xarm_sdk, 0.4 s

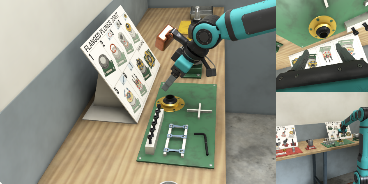R 688 -266 892, 52 -21 -83, 36 93 0, 82. Camera 654 687 1427, 13 -85 -51, -99 -11 -8
arm.set_servo_cartesian([688.3, -266.1, 892.0, -179.7, 34.1, 159.0])
arm.set_gripper_position(633)

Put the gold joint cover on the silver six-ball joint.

arm.set_servo_cartesian([692.3, -253.8, 871.1, -180.2, 34.3, 160.2])
